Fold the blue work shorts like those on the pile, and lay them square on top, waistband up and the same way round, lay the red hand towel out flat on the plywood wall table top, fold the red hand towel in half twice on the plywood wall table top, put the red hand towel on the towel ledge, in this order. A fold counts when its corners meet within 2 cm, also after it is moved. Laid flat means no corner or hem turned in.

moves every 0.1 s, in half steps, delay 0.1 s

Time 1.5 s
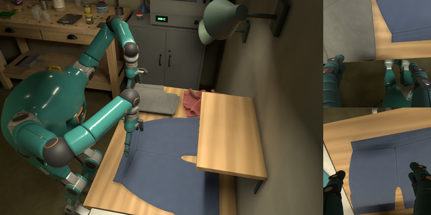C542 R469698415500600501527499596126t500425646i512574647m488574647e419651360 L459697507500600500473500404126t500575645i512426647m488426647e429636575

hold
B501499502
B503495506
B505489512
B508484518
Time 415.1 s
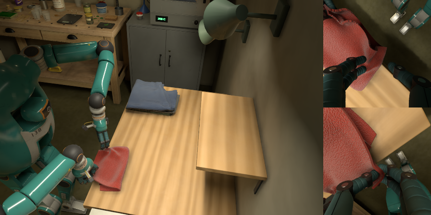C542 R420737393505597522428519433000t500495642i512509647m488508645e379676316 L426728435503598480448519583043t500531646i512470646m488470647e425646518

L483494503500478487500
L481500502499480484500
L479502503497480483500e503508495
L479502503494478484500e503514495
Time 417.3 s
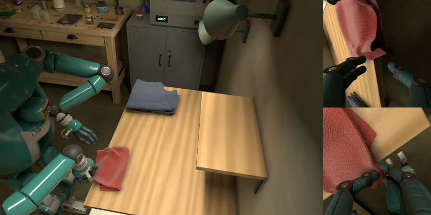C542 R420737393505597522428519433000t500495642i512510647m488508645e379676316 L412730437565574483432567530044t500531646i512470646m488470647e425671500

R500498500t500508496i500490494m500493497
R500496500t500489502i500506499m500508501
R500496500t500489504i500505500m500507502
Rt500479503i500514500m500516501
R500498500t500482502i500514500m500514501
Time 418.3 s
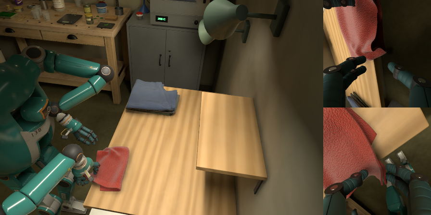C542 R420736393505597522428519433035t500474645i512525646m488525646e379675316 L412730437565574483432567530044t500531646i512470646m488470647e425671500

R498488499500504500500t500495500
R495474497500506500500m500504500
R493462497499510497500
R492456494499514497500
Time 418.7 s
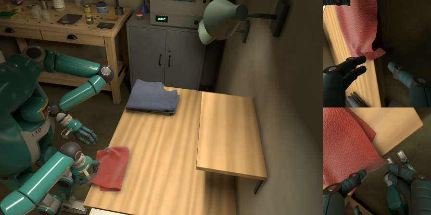C542 R419732393506597522426519435043t500469645i512530646m488530647e379674315 L412730437565574483432567530044t500531646i512470646m488470647e425671500

R489468495502516496500
R488486497503516495500
R486496498504516491500
R486498498505518489500
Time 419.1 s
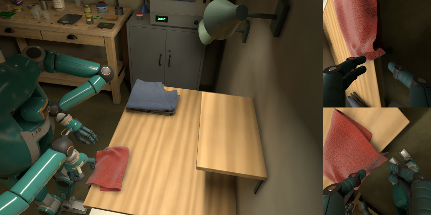C542 R417727392512597522420523445044t500469645i512530646m488530647e377671313 L412730437565574483432567530044t500531646i512470646m488470647e425671500

R486500498505518489500
R485502499504518491500
R483502499504518491500
R483502499505518489500
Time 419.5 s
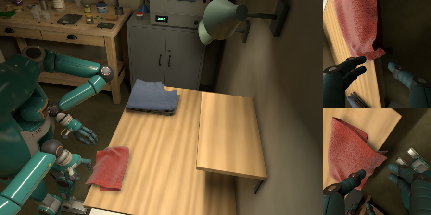C542 R414727392523595523415531458044t500469645i512530646m488530647e372673310 L412730437565574483432567530044t500531646i512470646m488470647e425671500

R482502500503518488500
R479502501504518491500
R479502501505518489500
R481502507505514489500e479534503
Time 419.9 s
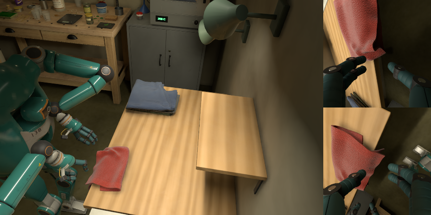C542 R409727392535591522413540473044t500469645i512530646m488530647e366677308 L412730437565574483432567530044t500531646i512470646m488470647e425671500

R484500528504504486500e463604536
R490496531503502488500e427672578
R488502497502512496500e386688610
R493500486502514496500e384662638
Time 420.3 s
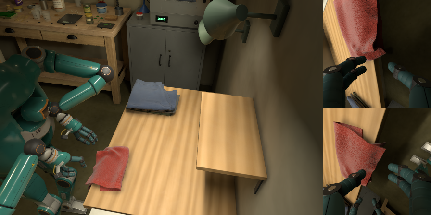C542 R407726396542588524415547478044t500469645i512530646m488530647e358698316 L412729437565574483432567530044t500531646i512470646m488470647e425671500

R502496501502506492500e404632669
R503498504499504493500e419598694
R487512490498508504500e425562695
R484516488498508508500e452528630
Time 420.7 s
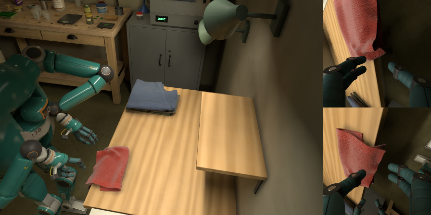C542 R407726394546586522415550484044t500469645i512530646m488530647e335727351 L412730437565574483432567530044t500531646i512470646m488470647e425671500

R491508496e485506550
hold
R502500501
hold
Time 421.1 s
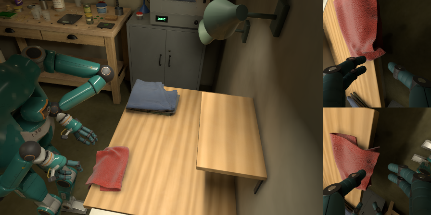C542 R405728392544587520413547486044t500469645i512530646m488530647e329731368 L412730437565574483432567530044t500531646i512470646m488470647e425671500

hold
hold
hold
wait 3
B496500500
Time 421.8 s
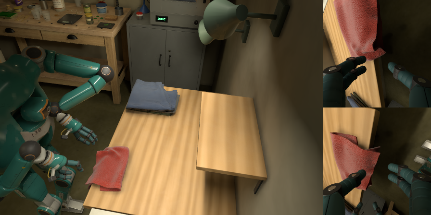C542 R405728392544587520413547486044t500469645i512530646m488530647e329731367 L412730437565574483432567530044t500531646i512470646m488470647e425671500

B485500499
B470500498
B459500497
B457500497
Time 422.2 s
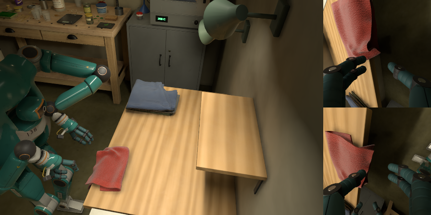C542 R397728393544588520413547486044t500469645i512530646m488530647e323731368 L404730438564574483432566531044t500531646i512470646m488470647e419671501

B465500498
B481500499
hold
hold
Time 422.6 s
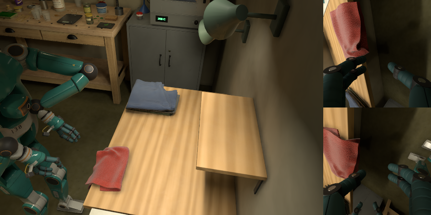C542 R382728396545587519413548487044t500469645i512530646m488530647e307731371 L390729441565574482433567531044t500531646i512470646m488470647e405671503

hold
hold
hold
hold
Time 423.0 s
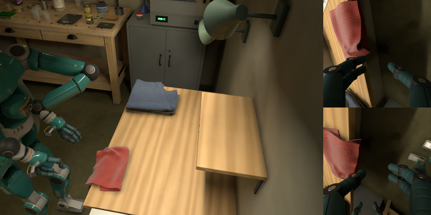C542 R384728395545587519413548487044t500469645i512530646m488530647e308731371 L391730440565574482432567531044t500531646i512470646m488470647e406671503

hold
R503500499501500498500t500495500i500505500m500505500 L504500500498498504500t500505500i500495500m500495500e504490502
R503502499502500496500t500489500i500511500m500511500 L505498498495494506500t500511500i500489500m500489500e505480504
R504502497502502496500 L508496497493492510500
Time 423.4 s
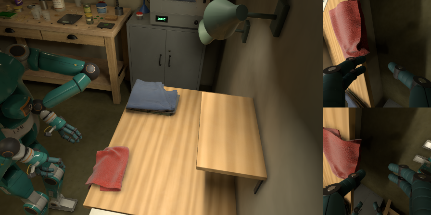C542 R384728395545587520413548487048t500467645i512532646m488532647e308731371 L392730440564575482431566530048t500533646i512468646m488468647e406670503

R506502496503502495500 L512496499490492511500t500507500e504476515
R506504496503500493500e485500484 L513498500490488513500e503478521
R508504497504500491500e482498476 L514496498489486515500
R508504497504502491500e480496477 L518494495487486518500
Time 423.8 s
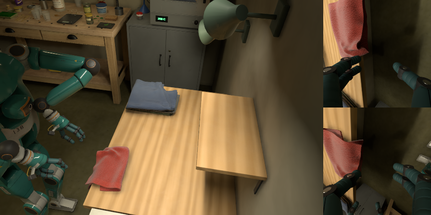C542 R386728394550584522416553489065t500458645i512541646m488541647e304731368 L395729440557580481422560517065t500542646i512460646m488460647e406665508

R508508497506502492500e477498478 L517496497486486520500
R512506497507502490500e477496478 L519494498484484519500
R512508497507502490500e475496477 L517498497484484519500
R511508496505502489500e477496478 L515496496484484519500
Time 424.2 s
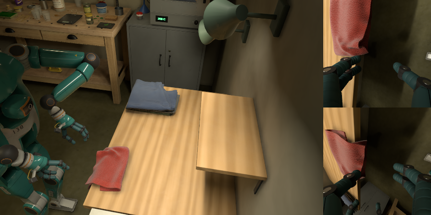C542 R388730394556580524419559493065t500458645i512541646m488541647e300730365 L398728439548585479414550503065t500542646i512460646m488460647e405662515

R510510498505502489500e477496478 L514498498484484519500e487508541
R511508496505502489500e477494478 L516498499484484519500e483510541
R512508497505502489500e479494479 L513496500484484519500
R512510497507502490500e481494480 L512498499484482519500
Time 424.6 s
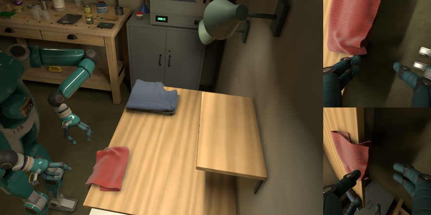C542 R391732393563573527425566497066t500458645i512541646m488541647e294729358 L401728438537589473407534485065t500542646i512460646m488460647e402662525

R511510496506502492500e481494480 L510500498484484519500
R512508497505502489500e483492481 L510498498482484518500
R512512499505500489500e481492480 L509500500481484517500
R511514496504500491500e483492481 L506502501481484517500
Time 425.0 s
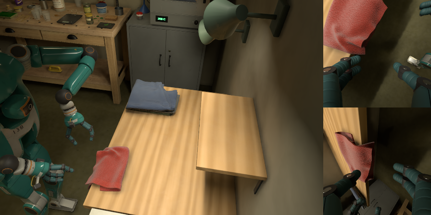C542 R394734393568568529429570500066t500458645i512541646m488541647e292728355 L403728438529590466406519471065t500542646i512460646m488460647e400662530

R512510497503500488500e487490481 L507500499482484516500
R513512500503500488500e487492481 L508500497482484516500
R513514500503500488500e489492481 L507502499482486516500
R514512498503500488500e491492482 L505502498482486516500
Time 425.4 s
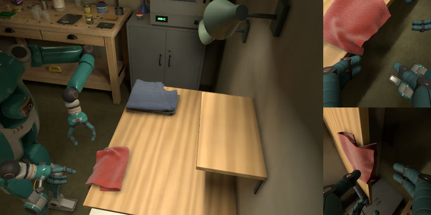C542 R396736393573561531435576502066t500458645i512541646m488541647e289726351 L404728437522587457409503458065t500542646i512460646m488460647e396663536

R513514500502500490500e492492483 L505502498479484517500
R513516500502500490500e494494484 L505502498479484517500
R514516498503500488500e496494485 L505500498482484516500
R515518501503500488500e498494486 L504504497482484516500
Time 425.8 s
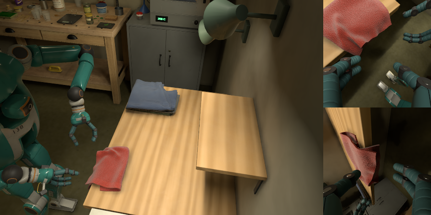C542 R400740392578553532442582504066t500458645i512541646m488541647e287724346 L405728436517582445417482448065t500542646i512460646m488460647e391666542

R515516501503500488500e502494487 L504502497482484516500
R515516501503500488500e502496490 L504502497481484517500
R514520502502498490500e502498492 L502506496481484517500
R514516502502500490500e505498494 L502504496482486514500
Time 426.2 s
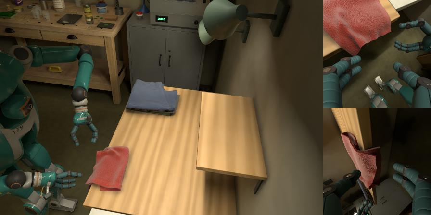C542 R403743393582547533449586506066t500458645i512541646m488541647e287723344 L405729435514576437426466442065t500542646i512460646m488460647e388668545

R513514500502500490500e504496491 L502502496483488512500
R509516500502500492500e505498494 L499504497486490511500
R509512500501500494500e505498494 L501502498489490510500
R508510502503500495500e507498494 L500502500491492509500
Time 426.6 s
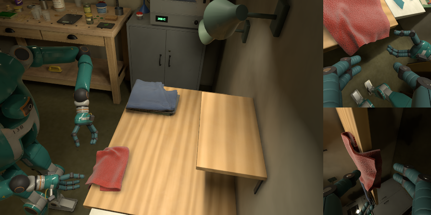C542 R406746393585541534454589507066t500458645i512541646m488541647e288723343 L406729434513570429435452441065t500542646i512460646m488460647e384671548

R508506502e507498494 L501500498493494506500
R502506501501500498500
hold
R500500500
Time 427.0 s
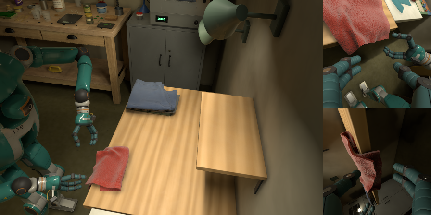C542 R407747393586538535457590508066t500458645i512541646m488541647e289722342 L406729434514567427439448441065t500542646i512460646m488460647e383672549

hold
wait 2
L498500499497500501500
L492500494496500505500
L482498487491502509500
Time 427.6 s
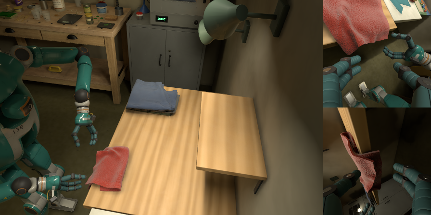C542 R407747393586538535457590508066t500458645i512541646m488541647e289722342 L405729434513566426439447441065t500542646i512460646m488460647e382672549

L470492475483504512500
L462488464476504518500e493526497
L458482458469502523500e489532495
L459472456464498525500e490532493
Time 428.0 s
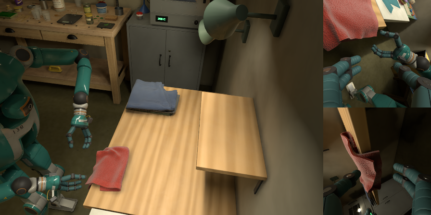C542 R407747393586538535457590508066t500458645i512541646m488541647e289722342 L398727427504556417445432452065t500542646i512460646m488460647e382676548

L464464454459494527500e488536492
L477462456457488530500e485540490
L496460463456478532500e484540488
L512466470458468533500e481542489
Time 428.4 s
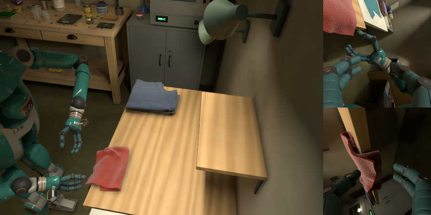C542 R407747393586538535457590508066t500458645i512541646m488541647e289722342 L391718417501528404465410474065t500542646i512460646m488460647e379684546

L526480482462462533500e477548487
L541494493469456532500e473546487
L550516506478450532500e471546486
L552536516489448532500e471544486
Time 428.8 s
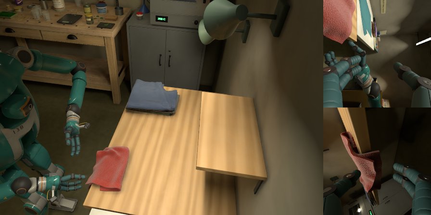C542 R407747393586538535457590508066t500458645i512541646m488541647e289722342 L401715414531504405497400495065t500542646i512460646m488460647e373695543

L545558526497450534500e471540486
L536568531504454533500e471534486
L522576533510458531500e473532487
L509578533514464531500e477528489
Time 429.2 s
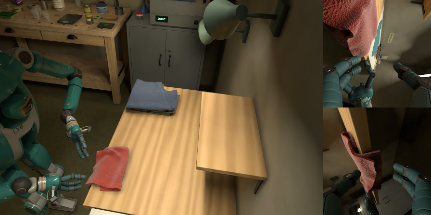C542 R407747393586538535457590508066t500458645i512541646m488541647e289722342 L409727419557515419521402497065t500542646i512460646m488460647e368702541

L501572531516472527500e480522491
L497558525515480520500e484516492
L492546521512486517500e487512494
L494528513508490511500
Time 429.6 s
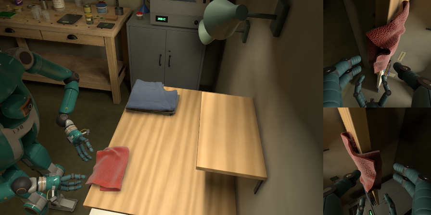C542 R407747393586538535457590508066t500458645i512541646m488541647e289722342 L410742426566534433540408493065t500542646i512460646m488460647e363707539

L497512505
hold
L500500500499500502500
hold
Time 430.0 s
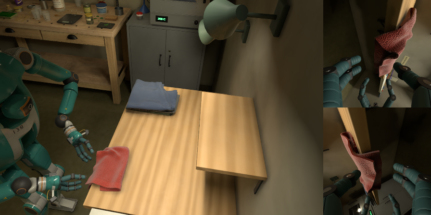C542 R407747393586538535457590508066t500458645i512541646m488541647e289722342 L409745427567538437543410492065t500542646i512460646m488460647e362708538

Lt500501500i500499500m500499500
R503500499 L500500496t500503500i500496500m500496500
R507500499 L502500487
R512500499e518496486 L504502478
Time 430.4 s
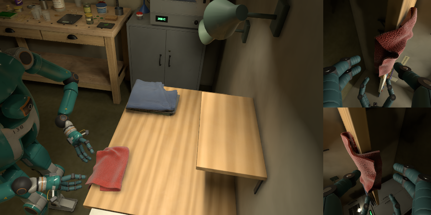C542 R408747393586538535457590508066t500458645i512541646m488541647e290722342 L409745426567538436543410492070t500544646i512457646m488457647e363708537

R514500498e522494482 L506502469i500499500m500499500
R517500497e523496484 L506502468
R519500498e523498489 L509504471
R518500500e523496489 L513502477
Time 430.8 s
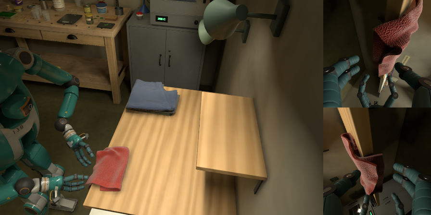C542 R411747393586538535457590508066t500458645i512541646m488541647e294722339 L410745420567538436543410492072t500545646i512456646m488456647e364710532

R516500499 L516500481
R517500497 L518500486
R517502497 L520502490500500500500
R519498498 L524498491
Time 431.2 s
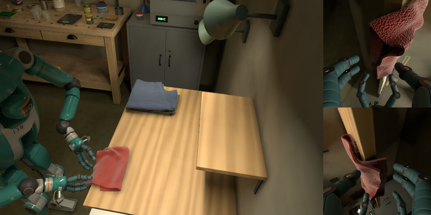C542 R415747392586538535457590508066t500458645i512541646m488541647e298721337 L414745416567538436543410492072t500545646i512456646m488456647e367711528

R519498498 L526500492
R517500497 L528500491
R516500499 L532498493
R514500498 L529498494
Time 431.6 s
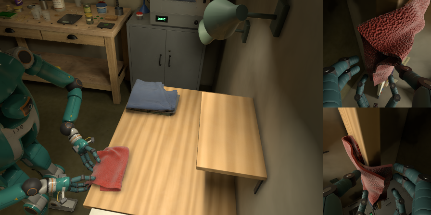C542 R419747392586538535457590508066t500458645i512541646m488541647e303721337 L421745414567538436543410492072t500545646i512456646m488456647e371710525

R512498499 L522500495
R507498499 L512500497
hold
hold
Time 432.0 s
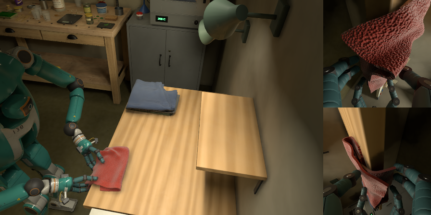C542 R421747392586538535457590508066t500458645i512541646m488541647e305720336 L424745413567538436543410492072t500545646i512456646m488456647e373709524

Rt500499500i500501500 L500500500t500501500i500499500
R505502498t500498500i500503500m500502500 L504502500t500503500i500498500m500498500
R508504497t500496500i500504500m500504500 L507506499t500504500i500496500m500496500
R511504496 L510506498
R512502497t500497500i500503500m500504500 L512502497t500503500i500496500m500496500
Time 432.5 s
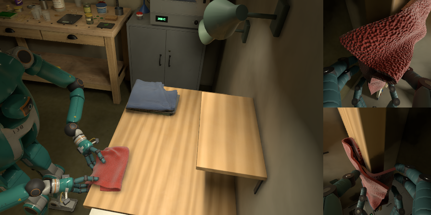C542 R422748391586538535457590508070t500456645i512543646m488543647e306720336 L425746413567538436543410492077t500547646i512454646m488454647e373709524

R514500498t500498500 L514500498i500498500
R512500499 L512500499
L505500498t500501500
hold
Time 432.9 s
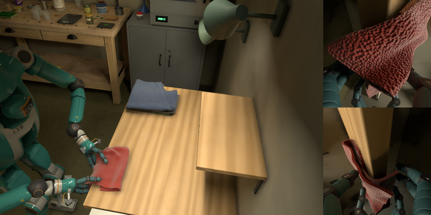C542 R425748391586538535457590508075t500453645i512545646m488546647e309720336 L428746413567538436543410492081t500549646i512452646m488451647e374708523

L500500500
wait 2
R498498499t500503500i500498500m500498500 L497498501t500497500i500502500m500502500
R494496499t500509500i500493500m500493500 L495496502t500489500i500508500m500508500
R494496499t500519498i500485499m500485499 L493496501t500478498i500517499m500516499
